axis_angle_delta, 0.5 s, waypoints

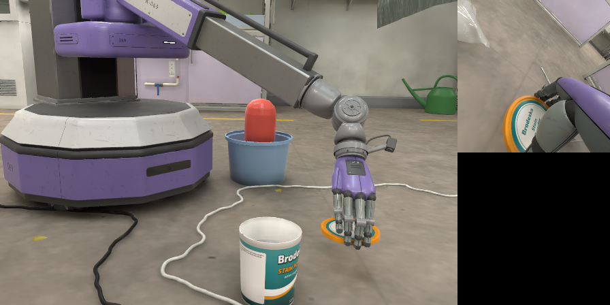R 793 90 88, -2 -1 -100, 65 -76 0, 93, tips 16 -15 119, 21 102 119, 4 106 122, -13 104 119, -28 97 101. Camera 1134 -574 402, -71 67 -23, 68 73 2

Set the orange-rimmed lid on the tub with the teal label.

position: -1.9 -7.8 8.0; rotation: -0.43 0.33 -0.84 0.4; gripper: 8.9; thumb: -0.2 0.5 0.1; index: 0.0 -0.6 0.1; middle: 0.0 -0.3 0.1; ring: 0.0 -0.2 0.1; little: 0.0 0.2 0.0
